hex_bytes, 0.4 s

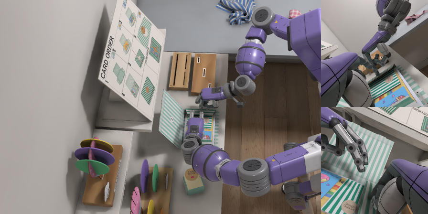R 37 1561 967, -42 90 -15, -90 -39 18, 0, tips 21 44 81, 17 50 125, 6 44 74, -10 40 66. L 22 1540 860, 4 92 40, -10 40 -91, 84, tips 15 21 118, 21 -114 119, 5 -41 64, -13 -116 116. Base. Camera 1596, -7 84 53, 100 9 0

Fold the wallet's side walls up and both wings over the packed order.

817803824AA79A0877FFF8008008008037F27FF8008008008008008007F57808337DE800800228800800800800800800800800800800800800800800800
